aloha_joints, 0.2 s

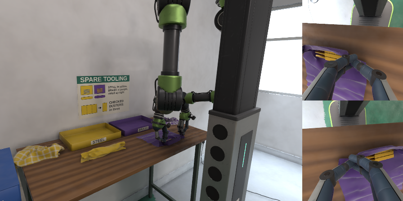R joints -19 -22 101 -22 -93 -71, 273 -158 887, -9 26 -96, 2 97 26, 0, tips 0 -3 145, 12 0 146, -12 5 147. L joints -41 -13 94 -13 -100 -50, 272 29 886, -9 -31 -95, -3 95 -31, 0, tips 0 4 145, 12 2 145, -12 -6 148. Torso joints 839. Base. Camera -430 777 1344, 73 -66 -21, -66 -75 4
[-0.722, -0.226, 1.649, -0.223, -1.743, -0.870, 0.00, 0.000, 0.004, 0.145, 0.012, 0.002, 0.145, -0.012, -0.006, 0.148, -0.330, -0.379, 1.768, -0.384, -1.618, -1.238, 0.00, 0.000, -0.003, 0.145, 0.012, 0.000, 0.146, -0.012, 0.005, 0.147, 0.839, 0.000, 0.000, 0.000]

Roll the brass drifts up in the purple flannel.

[-0.667, -0.171, 1.587, -0.226, -1.747, -0.931, 0.00, 0.000, -0.020, 0.130, 0.012, 0.018, 0.136, -0.012, 0.018, 0.136, -0.291, -0.311, 1.706, -0.382, -1.639, -1.289, 0.00, 0.000, 0.021, 0.129, 0.012, -0.017, 0.136, -0.012, -0.016, 0.136, 0.839, 0.000, 0.000, 0.000]
